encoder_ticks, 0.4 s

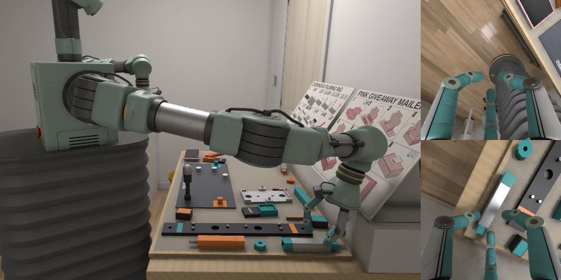R joints 76 56 -82 54 -126 119 80, 487 -507 51, -24 15 -96, 54 84 0, 45, tips 0 -31 146, 27 16 147, -27 15 146. L joints 115 75 -105 128 -117 114 -29, 354 358 202, 0 0 -100, 72 -69 0, 32, tips 0 24 147, 21 -12 146, -21 -12 147. Torso joints 427. Base. Camera -100 -901 455, 52 81 -25, 84 -54 1
2911,2682,1117,2660,613,3398,2960,45,0,-31,146,27,16,147,-27,15,146,3361,2896,851,3502,717,3345,1724,32,0,24,147,21,-12,146,-21,-12,147,427,0,0,2048

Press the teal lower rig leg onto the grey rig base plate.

2881,2684,1131,2671,623,3370,2982,46,0,-31,146,27,16,147,-27,15,146,3361,2896,851,3502,717,3345,1724,33,0,24,147,21,-12,146,-21,-12,147,427,0,0,2048
